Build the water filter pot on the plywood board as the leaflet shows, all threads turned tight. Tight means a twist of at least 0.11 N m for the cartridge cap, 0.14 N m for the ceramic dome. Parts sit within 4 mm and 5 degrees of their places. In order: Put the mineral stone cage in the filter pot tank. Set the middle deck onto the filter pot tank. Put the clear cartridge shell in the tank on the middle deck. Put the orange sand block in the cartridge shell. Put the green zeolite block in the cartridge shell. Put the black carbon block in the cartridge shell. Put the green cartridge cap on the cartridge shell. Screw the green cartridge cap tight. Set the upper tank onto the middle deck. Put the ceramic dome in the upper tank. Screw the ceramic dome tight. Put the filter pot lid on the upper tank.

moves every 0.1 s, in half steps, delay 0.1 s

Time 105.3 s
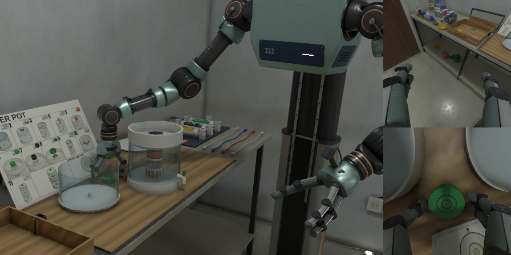C516 R432645583500600500422500437073t500453646i512544647m488542646e498560617 L559594432419555478475502597126t500575645i512426647m488426647e664562500

Rt500503500i500495500m500495500
Rt500504500i500495500m500495500
Rt500505500i500495500m500495500
Rt500500499i500495500m500499500
Rt500501500i500499500
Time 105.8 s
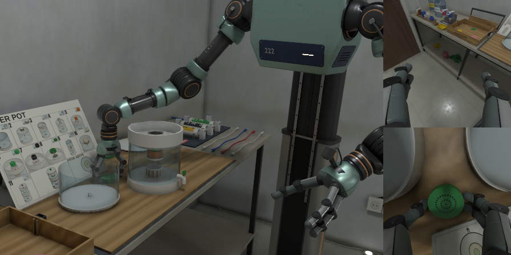C516 R432645583500600500422500437064t500456646i512538647m488537646e498560617 L559594431419555478475502597126t500575645i512426647m488426647e664562500

Rt500513499i500492499m500491499
Rt500526496i500483497m500482497
Rt500533492i500476494m500476494
R502496501t500531492m500476494
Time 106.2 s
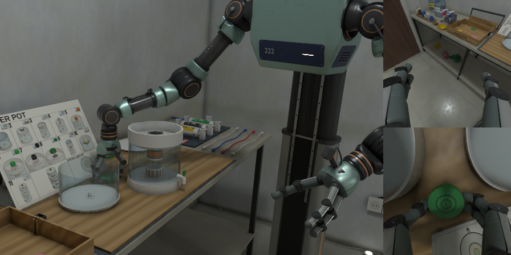C516 R432645583500600500422500437061t500458646i512537647m488536646e498560617 L559594431419555478475502597126t500575645i512426647m488426647e664562500

R502482501t500532492i500474494m500473494
R498464503500498500500
R488436512500490500500
R480414521498478499500
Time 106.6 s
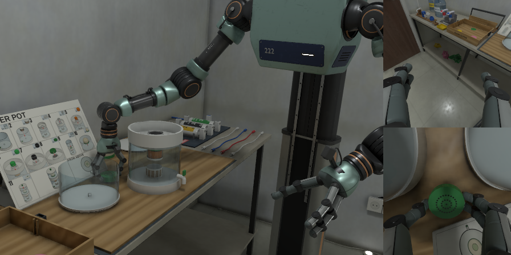C516 R431641583500600500423500436060t500459645i512537646m488536646e498559621 L559594431419555478475502597126t500575645i512426647m488426647e664562500

R476400528498460499500
R476398528497444498500
R487400518498428496500
R501404506499416497500
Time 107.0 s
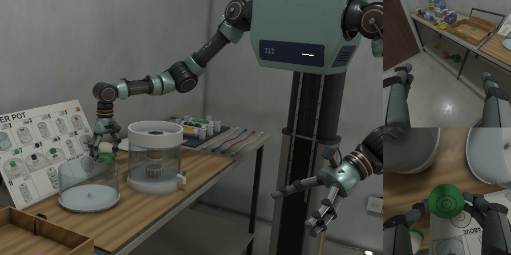C516 R427624587501600499441500419060t500459645i512537646m488536647e494555629 L559594432419555478475502597126t500575645i512426647m488426647e664562500

R515412495498412499500
R520416494497410501500
R525416494497410501500
R526422495499412502500
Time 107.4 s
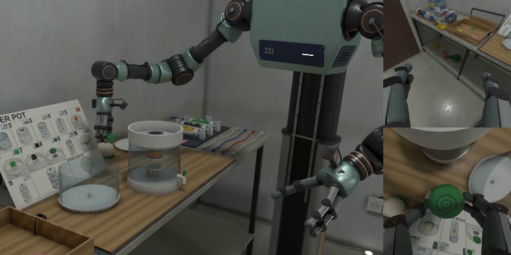C516 R428605587502600499498499400060t500459645i512537646m488536647e491550636 L559594431419555478475502597126t500575645i512426647m488426647e664562500

R529430494499412502500
R536438491498412499500
R543448491498410499500
R552458492500410500500
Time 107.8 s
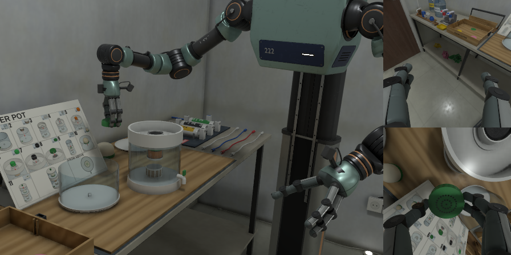C516 R434591586502600499557498418060t500459645i512537646m488536647e489545642 L559594432419555478475502597126t500575645i512426647m488426647e664562500

R561472493500410500500
R565482493500410500500
R568492492500412500500
R571496492500412500500
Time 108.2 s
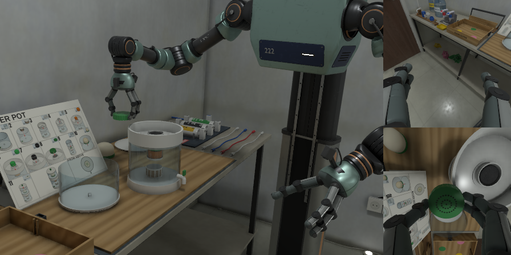C516 R446585584502600500595498468060t500459645i512537646m488536647e490542647 L559594432419555478475502597126t500575645i512426647m488426647e664562500

R572498493498410499500
R573500496498410499500
R571500499500414500500
R566500503499422502500
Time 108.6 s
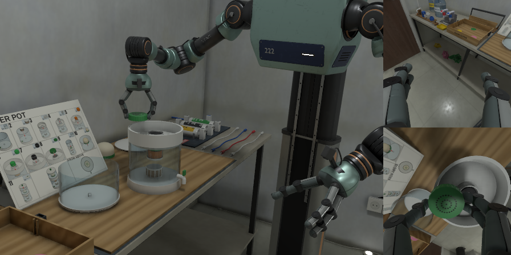C516 R460585582501600501595499530060t500459645i512537646m488536647e493542652 L559594431419555478475502597126t500575645i512426647m488426647e664562500

R555500506497434501500
R546504505498446499500
R533512504498462499500
R520520503500478500500
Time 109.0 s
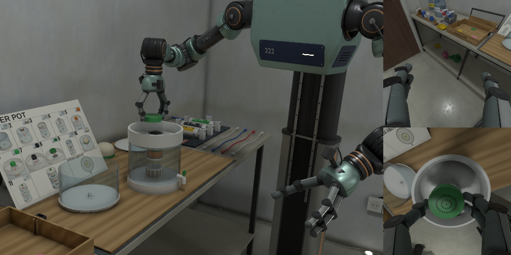C516 R471585582500600500570500571060t500459645i512537646m488536647e495540657 L559594432419555478475502597126t500575645i512426647m488426647e664562500

R508514502
hold
hold
hold
